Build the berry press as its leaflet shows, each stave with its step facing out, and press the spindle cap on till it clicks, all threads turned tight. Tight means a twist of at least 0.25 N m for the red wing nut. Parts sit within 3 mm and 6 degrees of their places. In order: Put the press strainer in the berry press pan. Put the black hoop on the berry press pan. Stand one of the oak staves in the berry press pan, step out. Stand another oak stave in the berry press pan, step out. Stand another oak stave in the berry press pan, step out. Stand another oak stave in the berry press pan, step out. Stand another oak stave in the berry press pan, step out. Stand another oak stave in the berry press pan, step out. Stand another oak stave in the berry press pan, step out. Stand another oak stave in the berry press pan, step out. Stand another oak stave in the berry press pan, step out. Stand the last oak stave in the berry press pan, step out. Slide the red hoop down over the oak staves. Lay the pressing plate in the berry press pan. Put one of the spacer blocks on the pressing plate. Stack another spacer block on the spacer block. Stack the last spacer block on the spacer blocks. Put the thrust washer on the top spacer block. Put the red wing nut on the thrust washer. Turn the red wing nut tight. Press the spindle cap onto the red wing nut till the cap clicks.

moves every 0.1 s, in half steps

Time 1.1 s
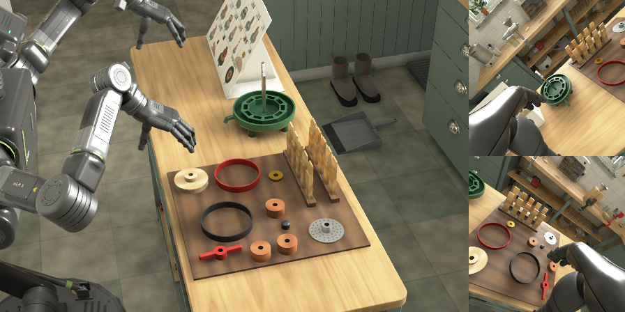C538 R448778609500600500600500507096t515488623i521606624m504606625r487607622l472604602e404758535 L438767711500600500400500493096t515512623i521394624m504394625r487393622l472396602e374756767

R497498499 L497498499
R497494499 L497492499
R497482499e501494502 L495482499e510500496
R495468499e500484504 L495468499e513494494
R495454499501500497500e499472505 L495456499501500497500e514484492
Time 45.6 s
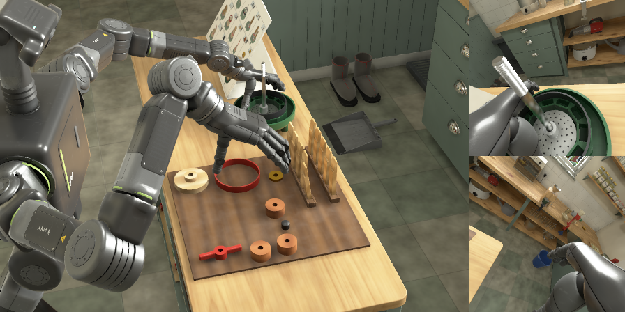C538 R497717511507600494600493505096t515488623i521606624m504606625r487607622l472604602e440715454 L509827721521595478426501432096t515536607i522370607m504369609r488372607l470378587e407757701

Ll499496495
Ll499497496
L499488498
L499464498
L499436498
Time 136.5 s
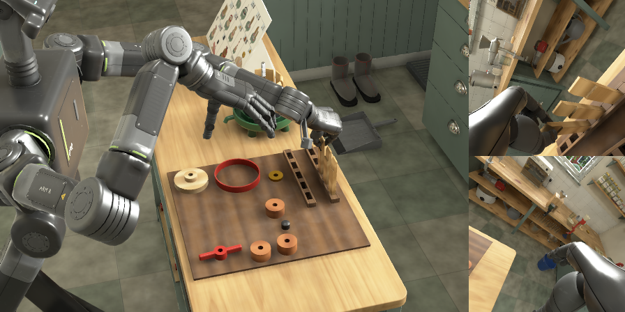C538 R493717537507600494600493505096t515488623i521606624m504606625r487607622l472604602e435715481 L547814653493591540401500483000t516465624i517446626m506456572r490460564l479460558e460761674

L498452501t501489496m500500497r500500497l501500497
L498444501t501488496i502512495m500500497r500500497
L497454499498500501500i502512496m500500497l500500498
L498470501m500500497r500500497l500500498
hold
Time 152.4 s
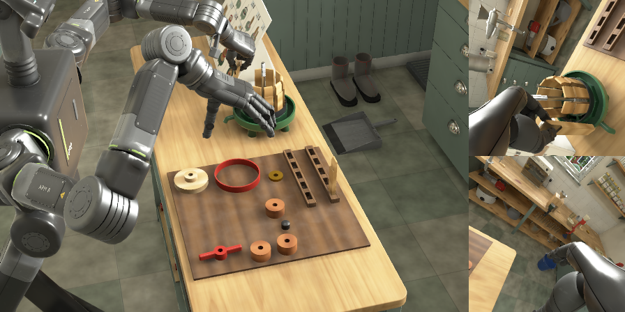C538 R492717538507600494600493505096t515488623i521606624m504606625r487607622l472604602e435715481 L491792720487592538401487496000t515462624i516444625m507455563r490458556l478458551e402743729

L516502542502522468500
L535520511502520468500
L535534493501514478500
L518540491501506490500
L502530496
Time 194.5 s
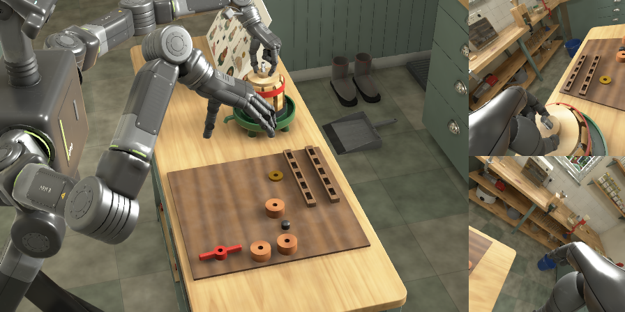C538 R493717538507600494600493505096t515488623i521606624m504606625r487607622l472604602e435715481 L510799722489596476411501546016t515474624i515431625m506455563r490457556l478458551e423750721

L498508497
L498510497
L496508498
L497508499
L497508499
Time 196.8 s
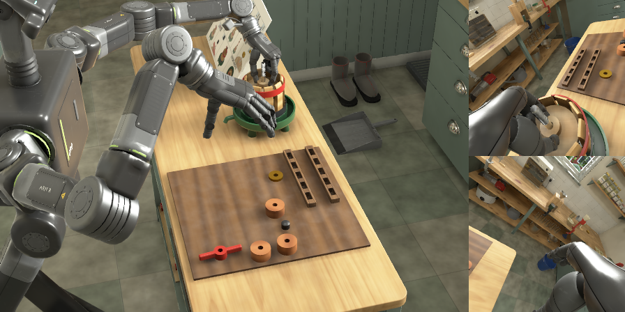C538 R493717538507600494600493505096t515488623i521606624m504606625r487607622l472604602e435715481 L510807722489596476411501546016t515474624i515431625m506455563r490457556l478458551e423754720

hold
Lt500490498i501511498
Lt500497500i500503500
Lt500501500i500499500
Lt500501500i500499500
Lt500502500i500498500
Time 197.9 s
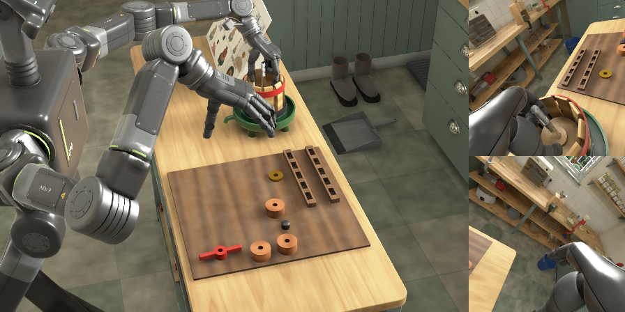C538 R493717538507600494600493505096t515488623i521606624m504606625r487607622l472604602e435715481 L510807722489596476411501546035t515487625i514419626m506455569r490459561l479460556e423754720

Lm500501505r500501505l500500502
Lr500502503l500500502
L498490497r500500502
L499468498r500500501e499484503
L499442498l501501501e494472506
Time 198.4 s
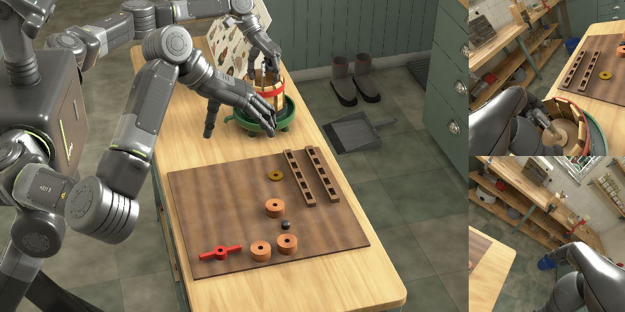C538 R493717538507600494600493505096t515488623i521606624m504606625r487607622l472604602e435715481 L510804722489596476411501546037t515489624i514418626m506456574r490460566l478460559e423752720

L498418497
L497412488500498500500
L497424457500490500500
L498448419500480500500
L495480388500472500500
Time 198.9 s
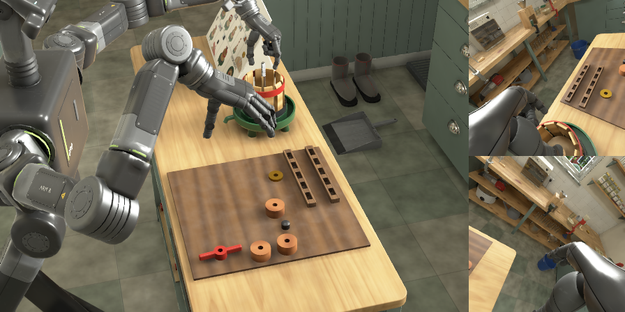C538 R493717538507600494600493505096t515488623i521606624m504606625r487607622l472604602e435715481 L510788714491597476408501540037t515489624i514418626m506456574r490460566l479461559e417746724

L496506374500468500500
L499524367500466500500
L501534368500466500500
L504540371499466498500e521504492
L505546370497466499500
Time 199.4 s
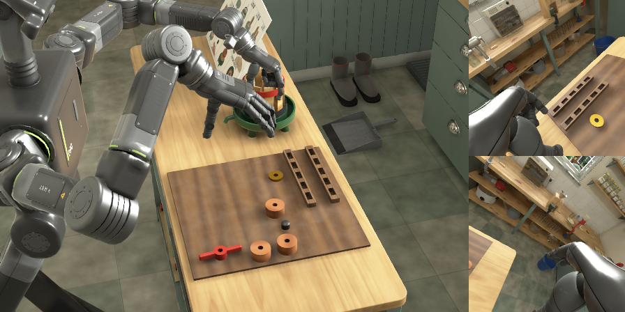C538 R492717538507600494600493505096t515488623i521606624m504606625r487607622l472604602e435715481 L510795679499597475400501509037t515489624i514418626m506456574r490460566l479461559e414746725

L506548375497468499500
L505554378500468500500
L506552379500466500500
L506550384500466500500
L504550387500466500500
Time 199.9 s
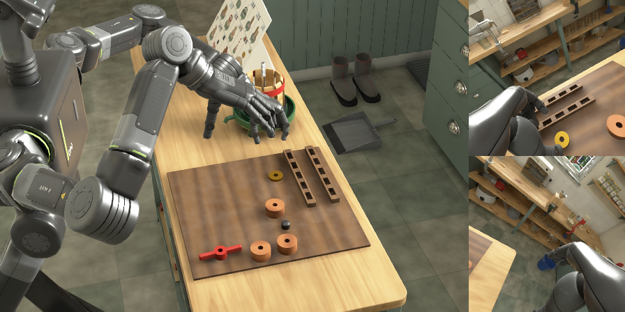C538 R493717538507600494600493505096t515488623i521606624m504606625r487607622l472604602e435715481 L512809649505597475402500481037t515489624i514418626m506456574r490460566l479461559e429755716

L503552393500464500500e576550428
L499550395500464500500
L499550398500464500500
L498548408500464500500
L497550418500468500500
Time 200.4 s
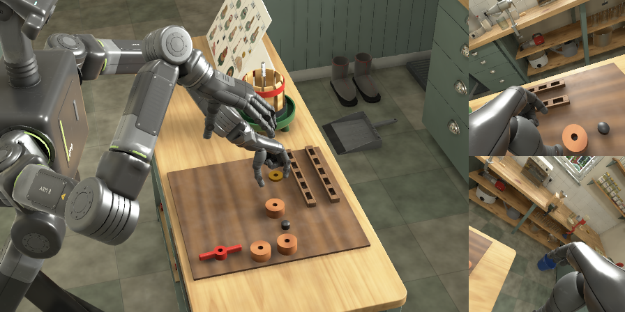C538 R493717537507600494600493505096t515488623i521606624m504606625r487607622l472604602e435715481 L513822623512597477412500452037t515489624i514418626m506456574r490460566l479461559e446769695

L496546444502476499500
L496538467502486499500e515522456
L497522488
hold
hold
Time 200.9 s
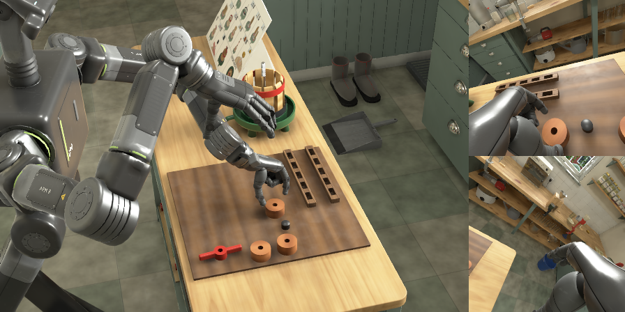C538 R492717537507600494600493505096t515488623i521606624m504606625r487607622l472604602e435715481 L513829617515597479417501444037t515489624i514418626m506456574r490460566l479461559e450774685

hold
hold
L498498501
hold
L498500504
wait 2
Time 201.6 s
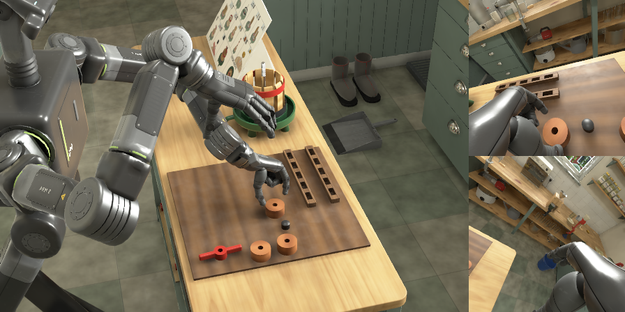C538 R493717537507600494600493505096t515488623i521606624m504606625r487607622l472604602e435715481 L513829617515597479417501445037t515489624i514418626m506456574r490460566l479461559e450774685

hold
L499514503t500497500i500503500
L499528503498500501500t500495500i500505500
L498538501
L498532501t500496500i500506500
L498520501t500496500i500506500
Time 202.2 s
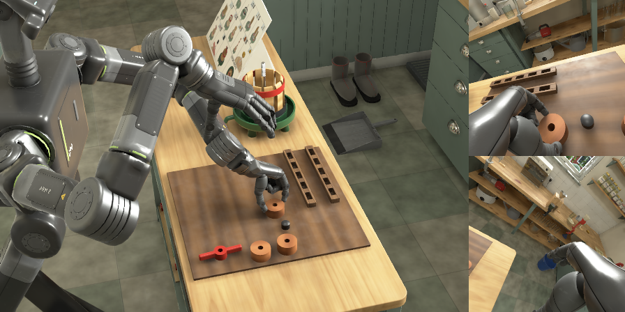C538 R493717537507600494600493505096t515488623i521606624m504606625r487607622l472604602e435715481 L513836618514597479417500445031t515485625i514423626m506456574r490460566l479461559e449777684

Lt500497499i501504499
Lt501491499i502508499m500500498r500500498l500500498
L497496499t501486498i502513498m500500497r500500497
L498478501t501485498i501514498m500500497r500500497l501500497
L498458501t501485498i501515497m500500497r500500497
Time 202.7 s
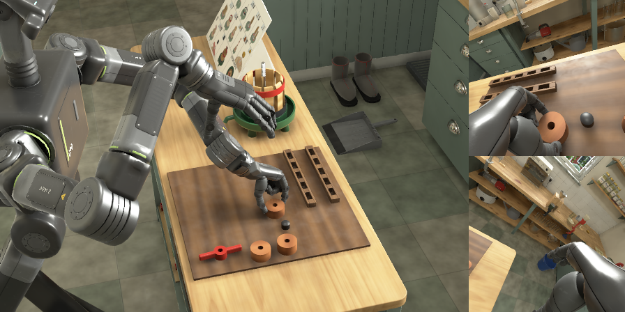C538 R493717537507600494600493505096t515488623i521606624m504606625r487607622l472604602e435715481 L513835618514597478417500445028t515483624i515425626m506456571r490460563l479461557e449777684

L498446501i501515497m500500497r500500497l501499498e510476508
L498450501m500500497r500500497l500500498e510476505
L498468501t501484497m500500497r500500497l500500498
hold
L498498501m500500497r500499497l500499498
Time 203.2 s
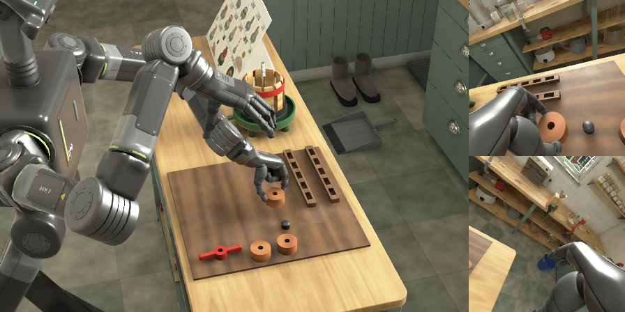C538 R493717537507600494600493505096t515488623i521606624m504606625r487607622l472604602e435715481 L513827618514597479417500445028t515483624i514425625m506456566r490460559l479460553e450773685

hold
hold
L498480524m500499498r499499499l500499499
L498460550
L499442587499500498500
L496440608497500499500r500498499l500499499e456454585
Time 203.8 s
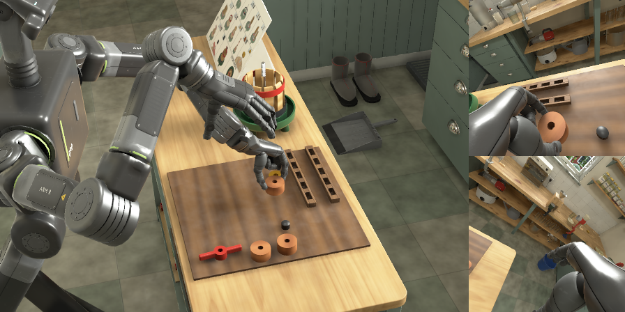C538 R493717537507600494600493505096t515488623i521606624m504606625r487607622l472604602e435715481 L513820626514597478417500445028t515483624i514425625m506455563r490459557l478459552e447770693

L496438624e444446593
L494436628e437444588
L493438626e430448580
L493436626e426452571
L492438625e424452563
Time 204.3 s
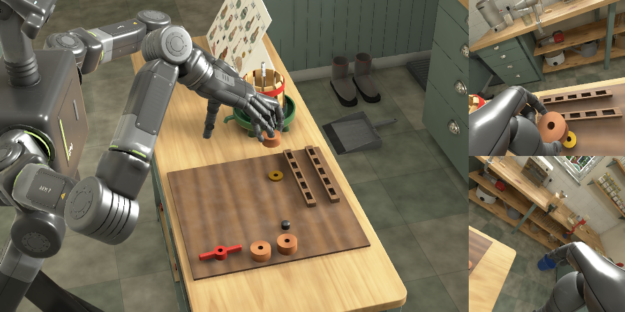C538 R492717538507600494600493505096t515488623i521606624m504606625r487607622l472604602e435715481 L512805658515596477417499445028t515483624i514425625m506455563r490457556l478458551e431757715

L493438626e425454553
L492440625e425456546
L492442625
L491446623500502500500
L491446620
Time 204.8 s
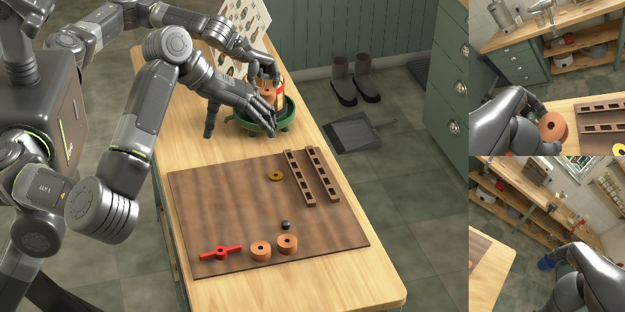C538 R493717538507600494600493505096t515488623i521606624m504606625r487607622l472604602e435715481 L510791690514596477417499445028t515483624i514425625m506455563r490457556l478458551e413746726

L494450616
L495456611
L495462606
L495472595
L496496563
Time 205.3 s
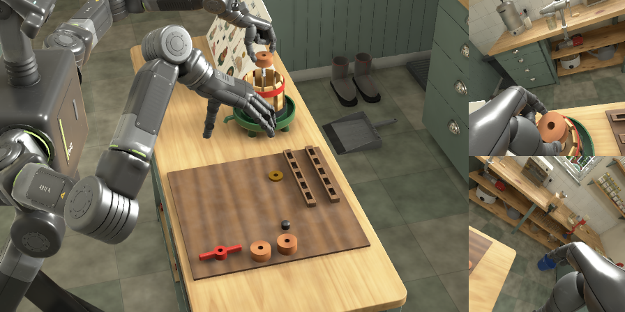C538 R492717538507600494600493505096t515488623i521606624m504606625r487607622l472604602e435715481 L509781718514596477416499445028t515483624i514425625m506455563r490457556l478458551e404742729

L499516536
L498518513
hold
hold
L498496497502500499500
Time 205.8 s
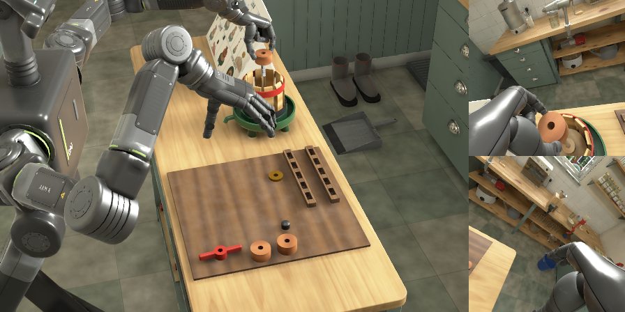C538 R493717538507600494600493505096t515488623i521606624m504606625r487607622l472604602e435715481 L509784723514596477416499445028t515483624i514425625m506455563r490457556l478458551e403742729

hold
hold
L498498497
L497498495
L497500495
L497504495
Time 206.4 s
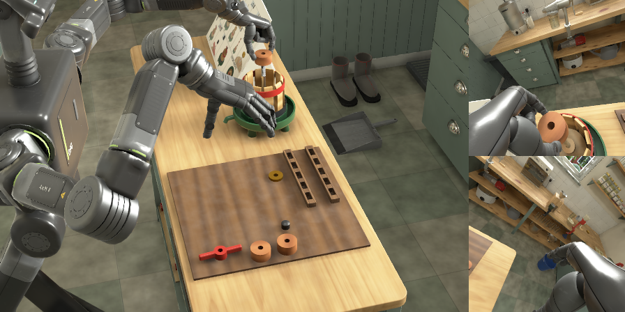C538 R493717538507600494600493505096t515488623i521606624m504606625r487607622l472604602e435715481 L509784723514596477416500445028t515483624i514425625m506455563r490457556l478458551e403742729

L498508497
L498510497
L499510498
L498510497
L498510497
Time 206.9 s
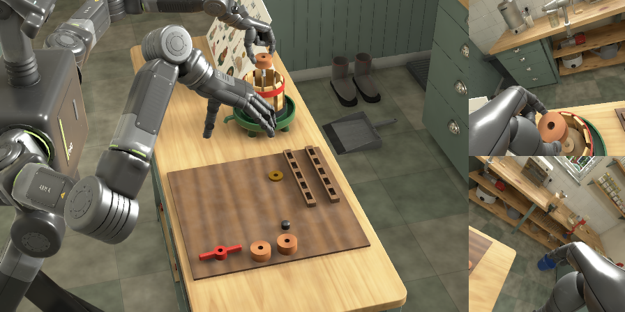C538 R492717538507600494600493505096t515488623i521606624m504606625r487607622l472604602e435715481 L509787723514596477416500445028t515483624i514425625m506455563r490457556l478458551e403743729

L498508497
L497508499
L497508499
L497510499
L499510498
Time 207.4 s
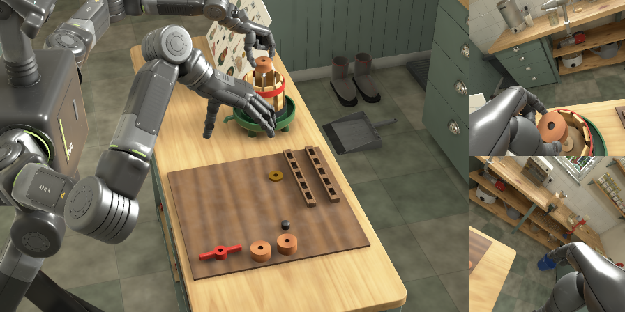C538 R492717538507600494600493505096t515488623i521606624m504606625r487607622l472604602e435715481 L509790723514596477416500445028t515483624i514425625m506455563r490457556l478458551e403743729

L498510497
L498508497
L498508497t500485497
L499508498
L499510498
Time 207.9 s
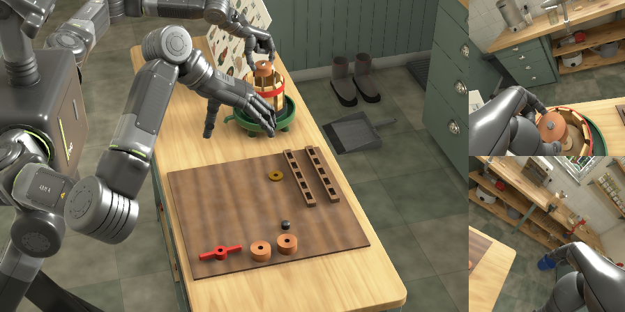C538 R492717538507600494600493505096t515488623i521606624m504606625r487607622l472604602e435715481 L509794722514596477416500445028t515483624i514425625m506455563r490457556l478458551e403744729

L499510498
L498510497
L498508497
L498508497
L499508498
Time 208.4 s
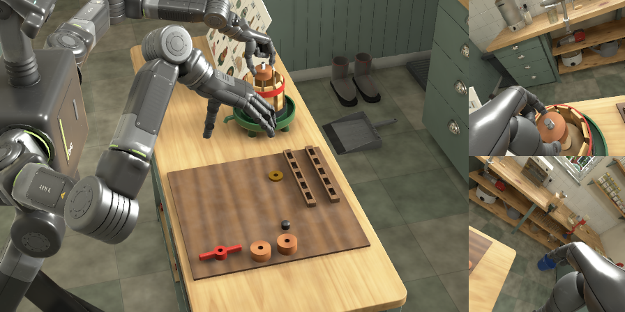C538 R492717538507600494600493505096t515488623i521606624m504606625r487607622l472604602e435715481 L509797722514596477416500445028t514483624i514425625m506455563r490457556l478458551e403744729

L497510499
L497508499
L497508499
L499508498
L498510497
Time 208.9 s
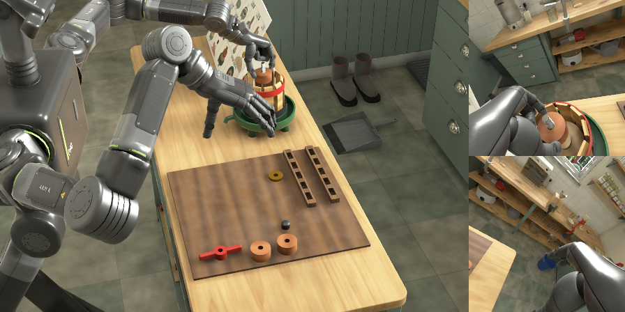C538 R492717538507600494600493505096t515488623i521606624m504606625r487607622l472604602e435715481 L509800723514596477416500445028t514483624i514425625m506455563r490457556l478458551e403745729

L498508497
L498508497
L499508498
L499510498
L497510499
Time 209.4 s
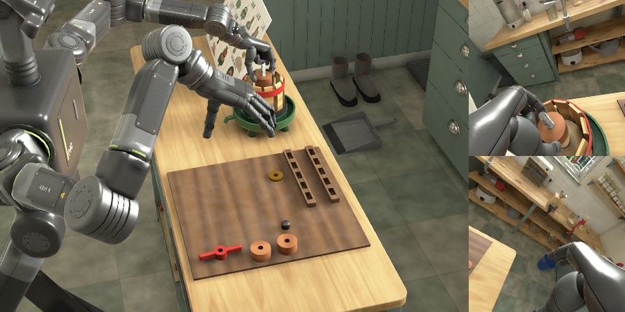C538 R492717538507600494600493505096t515488623i521606624m504606625r487607622l472604602e435715481 L509803722514596477416500445028t514483624i514425625m506455563r490457556l478458551e403745729

L496510498
L498508497
L499506498
hold
hold
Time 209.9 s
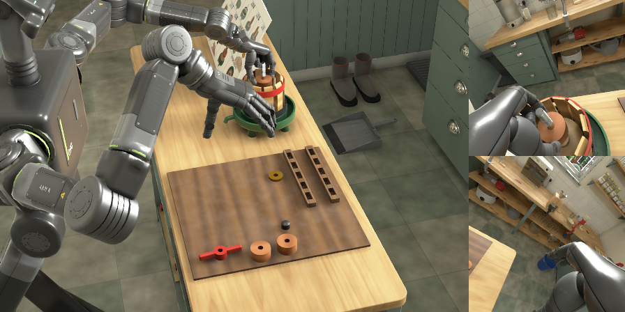C538 R492717538507600494600493505096t515488623i521606624m504606625r487607622l472604602e435715481 L509806723514596477416500445028t514483624i514425625m506455563r490457556l478458551e404746728

L498496497
hold
Lt501489498i502511498
Lt500496500i500504500
Lt500501500i500499500
Lt500501500i500499500
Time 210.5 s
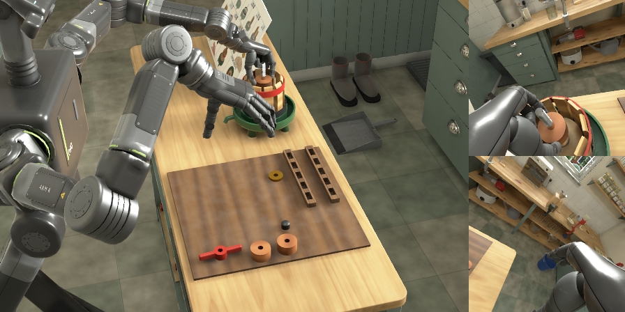C538 R492717538507600494600493505096t515488623i521606624m504606625r487607622l472604602e435715481 L509805722514596477416500445031t514485624i514423626m506455563r490457556l478458551e404746728

Lt500502500i500498500
Lt500502500i500498500
Lt500504500i500495500m500501502r500501501l500501501
Lm500501505r500501502l500500503
Lt501502500m500502507r500502506l500501504
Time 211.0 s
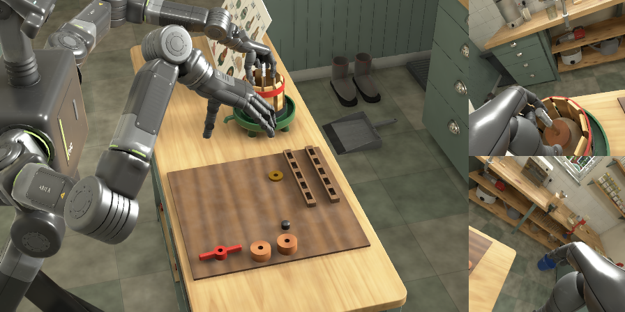C538 R492717538507600494600493505096t515488623i521606624m504606625r487607622l472604602e435715481 L509805722514596477416500445037t514489624i514418625m506456566r490458558l478458553e404746728

Lm500501507r500501504l501502506
L499492498m500500506
L499470498i501500500r500502503l500500502
L498444497r500502503l500500502
L498424489m500500501r500501503
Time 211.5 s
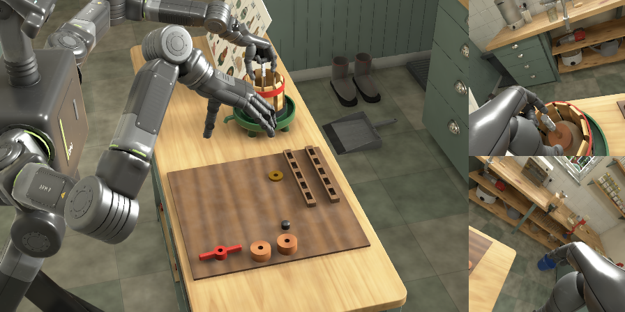C538 R493717538507600494600493505096t515488623i521606624m504606625r487607622l472604602e435715481 L509799722515596477416500445037t515489624i515418625m506457573r490461564l478460558e403745729

L499426475501502502500
L501452441501508502500r500499501l501501501
L503486405500514500500r500499501
L504508380500516500500r500499501e525506494
L505514373500516500500e536508490
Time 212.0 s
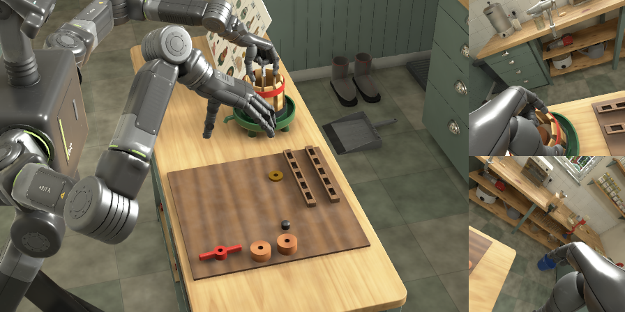C538 R492717538507600494600493505096t515488623i521606624m504606625r487607622l472604602e435715481 L510792703512597477412500453037t515489624i515418625m506457574r490460566l479461560e406745728

L505514366500518500500e547512485
L504516364500518500500
L506518363500518500500
L505520366500518500500
L507524365500520500500
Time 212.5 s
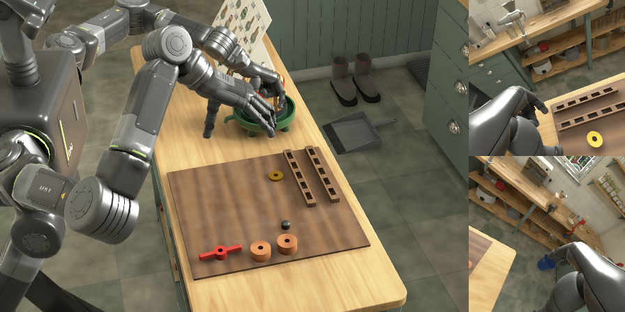C538 R493717538507600494600493505096t515488623i521606624m504606625r487607622l472604602e435715481 L511797669508597475405500467037t515489624i515418625m506457574r490460566l479461560e419750723

L508526367500522500500
L506532368500522500500e568530454
L508534367499524498500e568530447
L510538370499526498500e567530441
L510540374500526500500
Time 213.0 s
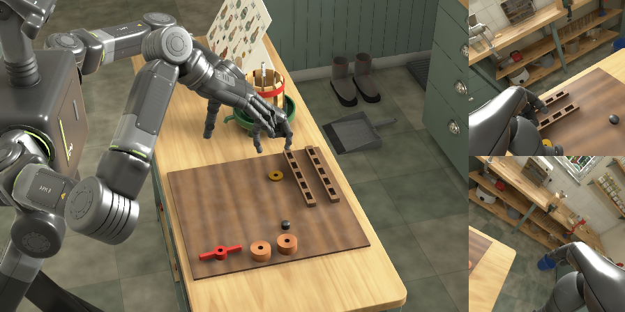C538 R493717537507600494600493505096t515488623i521606624m504606625r487607622l472604602e435715481 L514807635503597474401500488037t515489624i515418625m506457574r490460566l479461560e437758710

L509540380500526500500
L510538382500524500500
L510540386499524498500
L509538389499524498500e546524422
L511536395501524497500
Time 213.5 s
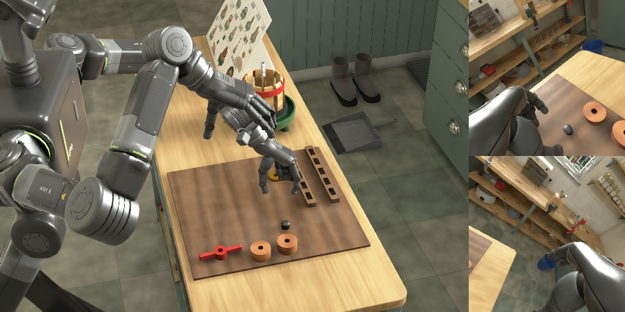C538 R493717537507600494600493505096t515488623i521606624m504606625r487607622l472604602e435715481 L516817606497597474400500510037t515489624i515418625m506457574r490460566l479461560e450766691

L512534397502524499500
L512538404500522500500
L510538412499520498500
L505536439499514498500
L502532466499510498500
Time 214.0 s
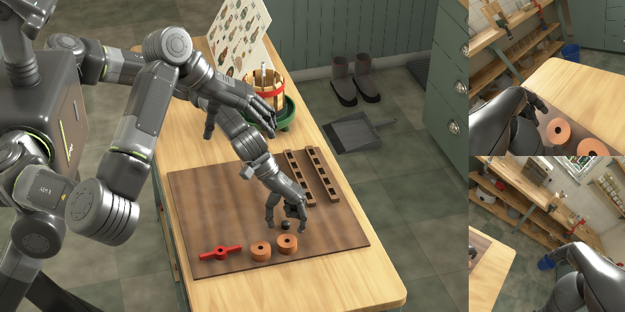C538 R493717537507600494600493505096t515488623i521606624m504606625r487607622l472604602e435715481 L519827585493597476404500527037t515489624i515418625m506457574r490460566l479461560e457771672

L502522487
hold
hold
hold
hold
L498512504t500495500i500505500e501500497
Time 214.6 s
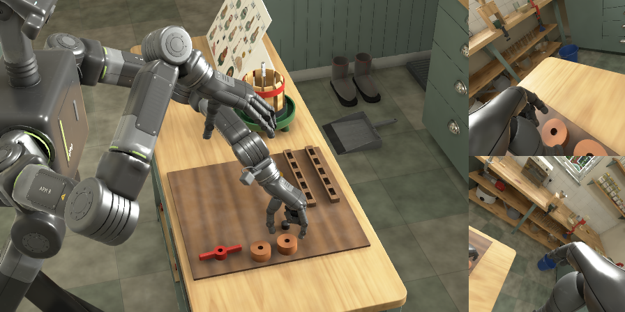C538 R492717537507600494600493505096t515488623i521606624m504606625r487607622l472604602e435715481 L519829584493597475404500528037t515489624i515418625m506457574r490460566l479461560e457773670

L498528504e500506496
L498536504t500495500i500505500
L498532504t500496500i500505500
L499518503t500496500i500505500
Lt500499500i500502500
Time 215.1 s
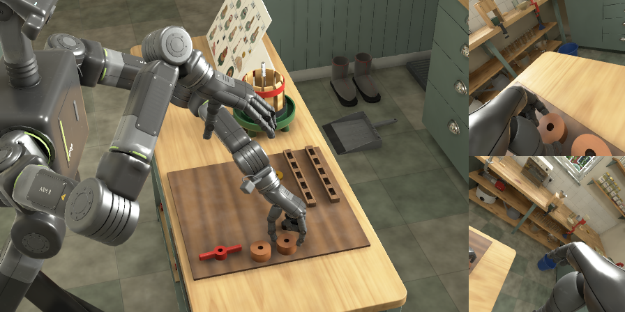C538 R493717537507600494600493505096t515488623i521606624m504606625r487607622l472604602e435715481 L519836584493597475404500528029t515484624i515424626m506457574r490460566l479461560e456775669

L498500501t500493500i500507499m500500499r500500499l500500499
L497496502t501487498i501512497m500500497r500500497l500500497
L497478502t501485498i502514497l501500497
L499458503t501484497i502515497m500500497r500500497
L501446502m500500497r500500497l501499497
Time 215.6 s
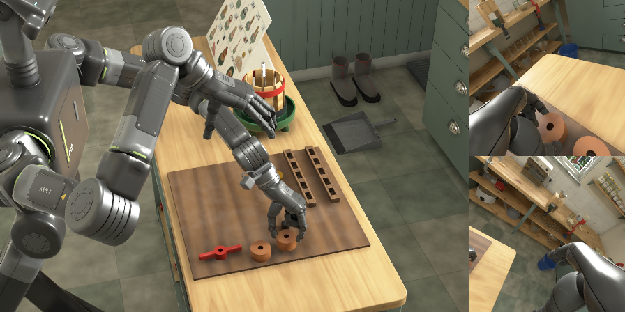C538 R493717537507600494600493505096t515488623i521606624m504606625r487607622l472604602e435715481 L519831584493597475404500528027t515483624i516425625m506457570r490460562l479461557e457774670

L498452501m500500497
L498470501m500500497r500500497l500500498
L497486502m500500497r500499497l500500498
hold
Lm500500497r500499498l500499498
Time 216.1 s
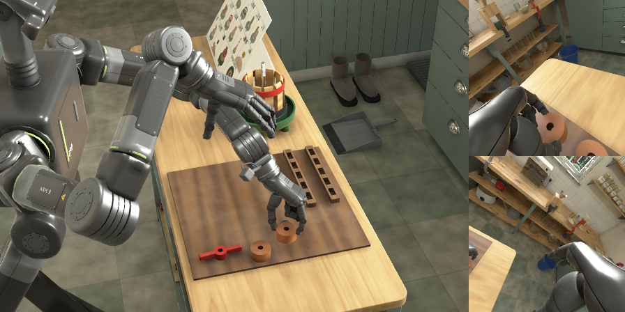C538 R493717537507600494600493505096t515488623i521606624m504606625r487607622l472604602e435715481 L519826584493597475404500528027t515483624i515425625m506457566r490459558l479460553e458771671

L498498501498500501500
hold
L498498501m500499499r499499499l500499499
hold
L498490513
L496474533m500499499r500499499
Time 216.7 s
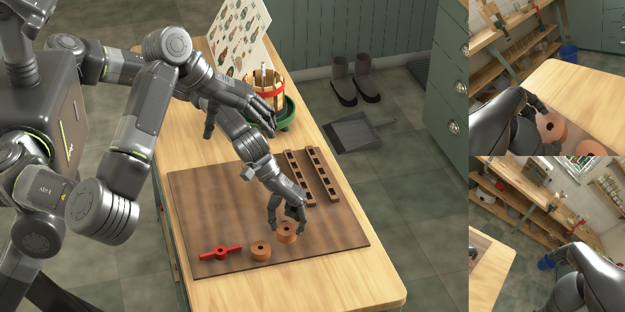C538 R493717537507600494600493505096t515488623i521606624m504606625r487607622l472604602e435715481 L519826585493596475404500528028t515483624i515425625m506456563r490458557l478459551e458771671

L495458564502498499500e489472556
L492452594e480466578
L491450616500498500500e469464591
L491452623500498500500e460466595
L491450623500498500500e454464589
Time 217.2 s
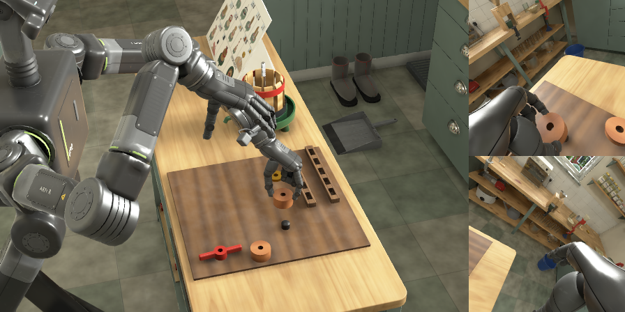C538 R493717537507600494600493505096t515488623i521606624m504606625r487607622l472604602e435715481 L518815608494597475403501526028t515483624i515425625m506455563r490457556l478459551e451763691

L489452624501498502500e449464582
L489452624e443462579
L490452626500498500500
L489454624
L489454624
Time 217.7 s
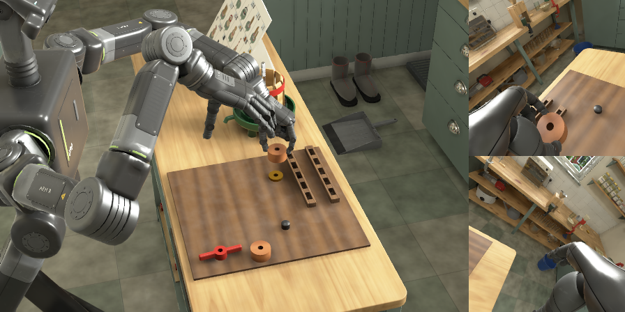C538 R493717537507600494600493505096t515488623i521606624m504606625r487607622l472604602e435715481 L516804639494597475403500524028t515483624i515425625m506455563r490457556l478459551e436755711

L489454624501500502500
L489454624501498502500
L488454622
L488456622
L490458621
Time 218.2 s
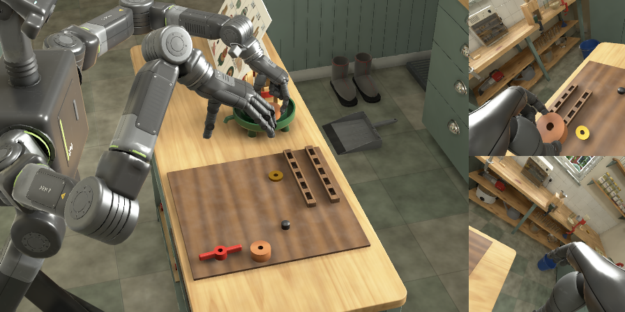C538 R493717538507600494600493505096t515488623i521606624m504606625r487607622l472604602e435715481 L513793671494597476403500523028t515483624i515425625m506455563r490457556l478459551e421748722

L489460617e460480519
L489460617500498500500e465478516
L491464611
L491466611501498502500
L492470606501498502500
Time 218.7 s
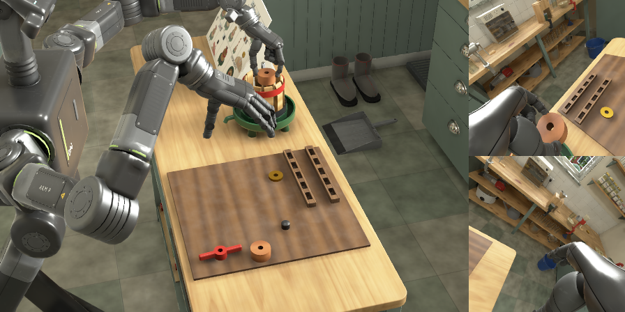C538 R493717538507600494600493505096t515488623i521606624m504606625r487607622l472604602e435715481 L511784700494597475403499522028t515483624i515425625m506455563r490457556l478459551e414744725

L493474603
L493480596503498501500
L494492574
L497512544
L496520516
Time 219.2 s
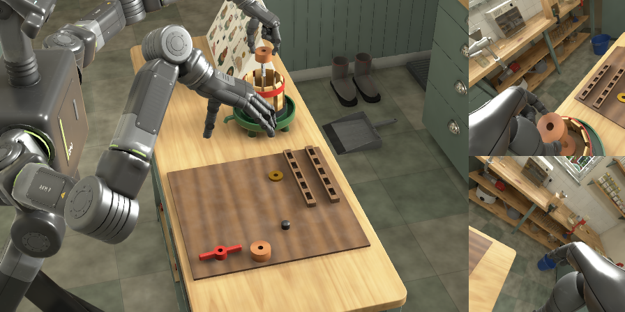C538 R493717538507600494600493505096t515488623i521606624m504606625r487607622l472604602e435715481 L510782722494597476402499521028t515483624i515425625m506455563r490457556l478459551e415744725

L498512504500498500500
hold
hold
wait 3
L497496495
hold
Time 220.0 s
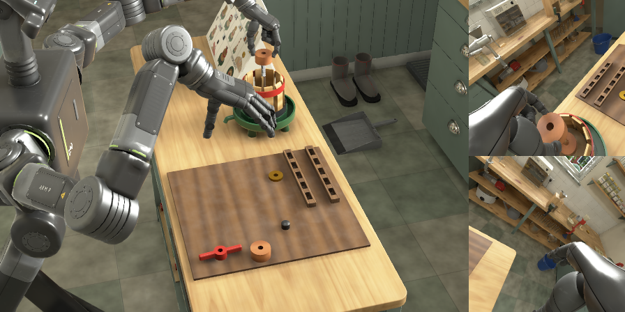C538 R493717538507600494600493505096t515488623i521606624m504606625r487607622l472604602e435715481 L510784722494597476402499520028t515483624i515425625m506455563r490457556l478459551e415745725

L497496495
hold
hold
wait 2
L497498499
L497502499
